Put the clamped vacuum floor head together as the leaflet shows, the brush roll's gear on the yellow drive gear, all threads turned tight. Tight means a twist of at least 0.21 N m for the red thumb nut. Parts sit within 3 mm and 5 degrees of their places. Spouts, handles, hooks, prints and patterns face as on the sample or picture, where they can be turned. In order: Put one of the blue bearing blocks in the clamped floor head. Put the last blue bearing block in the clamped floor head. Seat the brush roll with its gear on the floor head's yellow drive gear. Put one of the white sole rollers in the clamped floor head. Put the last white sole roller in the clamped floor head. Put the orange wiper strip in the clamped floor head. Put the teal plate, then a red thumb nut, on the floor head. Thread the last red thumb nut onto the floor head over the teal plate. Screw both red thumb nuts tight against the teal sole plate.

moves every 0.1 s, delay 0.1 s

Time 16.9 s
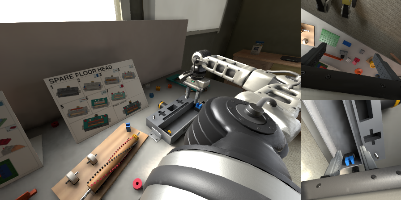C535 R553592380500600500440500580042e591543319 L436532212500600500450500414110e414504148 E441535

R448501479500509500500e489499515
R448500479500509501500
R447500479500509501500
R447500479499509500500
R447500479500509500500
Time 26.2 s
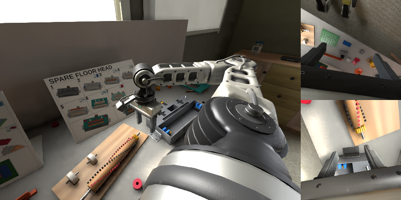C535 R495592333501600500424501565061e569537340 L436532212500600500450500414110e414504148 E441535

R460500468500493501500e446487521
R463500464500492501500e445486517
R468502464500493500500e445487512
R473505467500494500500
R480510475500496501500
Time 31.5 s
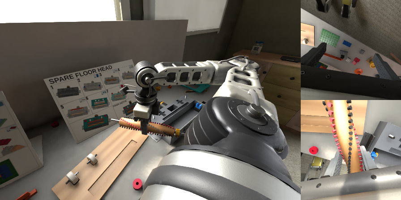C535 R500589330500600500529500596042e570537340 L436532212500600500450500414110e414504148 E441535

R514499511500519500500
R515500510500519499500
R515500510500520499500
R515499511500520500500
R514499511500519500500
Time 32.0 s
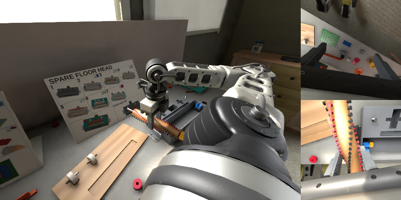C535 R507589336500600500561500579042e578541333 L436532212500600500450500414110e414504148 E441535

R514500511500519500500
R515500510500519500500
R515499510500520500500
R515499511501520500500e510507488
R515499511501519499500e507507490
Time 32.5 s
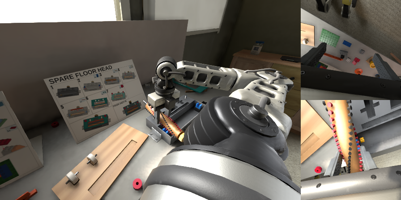C535 R515589342500600500585500552042e585543326 L436532212500600500450500414110e414504148 E441535

R515500511500519499500
R514500511500519500500
R514500510500520500500
R515499510500520500500
R515499511500519500500e507495491
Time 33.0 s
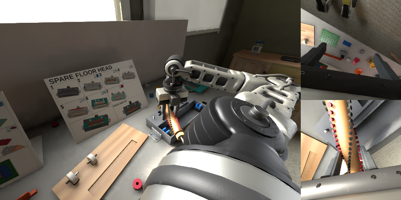C535 R523589348500600500598500518042e589545321 L436532212500600500450500414110e414504148 E441535

R515499511500519500500
R514499510500519500500
R515500510500520500500
R515500511500520500500
R515499511500519500500
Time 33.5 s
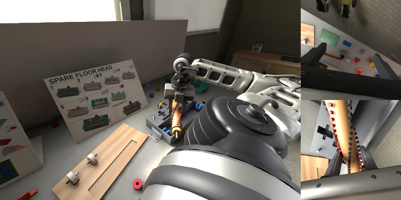C535 R531589353500600500598500482042e592544316 L436532212500600500450500414110e414504148 E441535

R515499511500519500500e502504495
R515499510501519499500
R514500510501519499500
R514500510500520500500e504490495
R514501511500519500500e504488496
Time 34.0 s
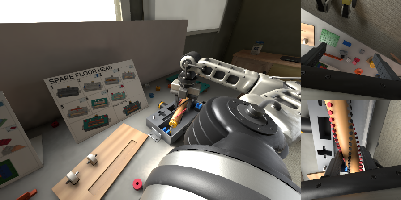C535 R540589360500600500584500446042e594544313 L436532212500600500450500414110e414504148 E441535

R514504510500518500500e503494496
R512512508500515500500e502501496
R509519506500512500500e502502496
R505523504500507500500e501502498
R502521502e500503499
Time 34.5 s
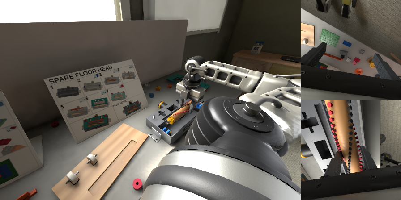C535 R545596364500600500568500427042e595542311 L436532212500600500450500414110e414504148 E441535

R501517500
R500511500
R500507499
R499504500
hold
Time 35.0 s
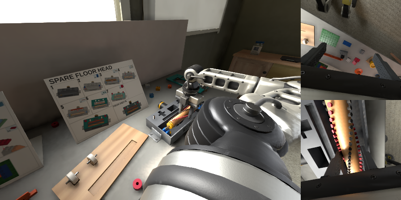C535 R545602364500600500568500426042e595543311 L436532212500600500450500414110e414504148 E441535

R500500500
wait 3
R500500499500501500500
hold
R500502499
R500504500
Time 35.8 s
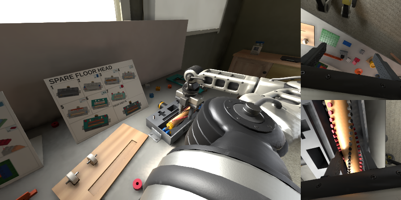C535 R545603363500600500567500426042e595543311 L436532212500600500450500414110e414504148 E441535

R500504500
R500504500
R500504500
R500504500
R500504500
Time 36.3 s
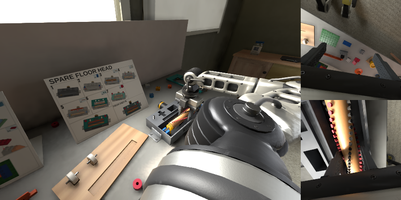C535 R545605363500600500567500426042e595543312 L436532212500600500450500414110e414504148 E441535

R500504500
R500504500
R499504500
hold
R500500500
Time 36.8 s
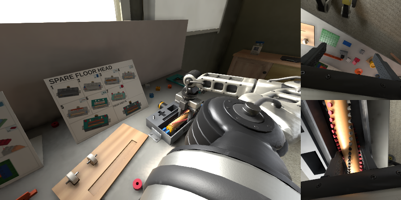C535 R545608363500600500567500426042e595543312 L436532212500600500450500414110e414504148 E441535

hold
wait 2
R500500500500500500510
R500500500500500500506
hold
hold
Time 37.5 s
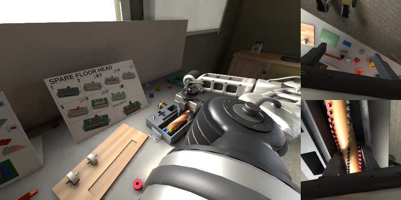C535 R545608364500600500567500426048e595543312 L436532212500600500450500414110e414504148 E441535

hold
hold
hold
hold
hold
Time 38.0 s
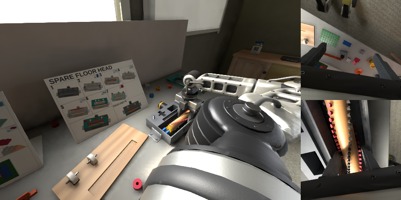C535 R545608364500600500567500426048e595543312 L436532212500600500450500414110e414504148 E441535

hold
hold
hold
hold
R500490500
R499479499e501501498
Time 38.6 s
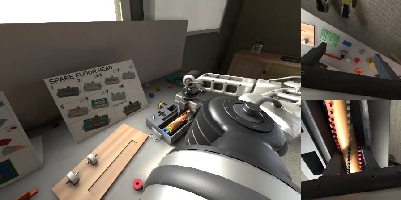C535 R545608364500600500567500426048e595543312 L436532212500600500450500414110e414504148 E441535

R495469496500497500500e501499499
R489465493500494500500e499499502
R477472485500488500500
R466484479500483500486
R461494475500481500500
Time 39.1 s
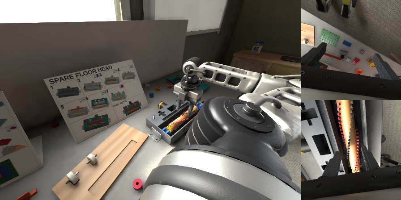C535 R540594360500600501574500433048e594542313 L436532212500600500450500414110e414504148 E441535

R460498474499480500500e487499521
R460500474499480500500e484500524
R460500475500480500500e481499526
R460500475500480501500
R460500475500480501500
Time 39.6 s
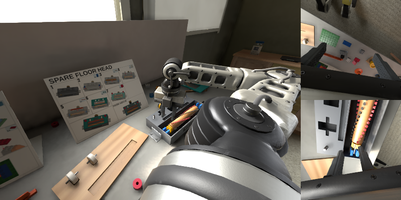C535 R519592347501600500593500463034e587541324 L436532212500600500450500414110e414504148 E441535

R461501475499481500500
R460500475499481500500
R460500474500480500500
R460500474500480500500
R461500475500480500500
